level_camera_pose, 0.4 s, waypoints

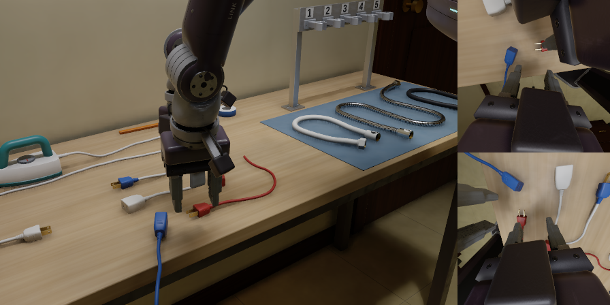R -78 380 704, -2 99 -15, -71 9 70, 50. L -56 375 616, -5 98 19, 96 -1 29, 50. Camera 1224, 0 43 90, 100 1 0
R480595426498599485429509570050 L486594404495598519596499529050

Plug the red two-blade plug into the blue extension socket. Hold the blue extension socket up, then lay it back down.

R480595426498599484428510569050 L486594404494598520596500527050
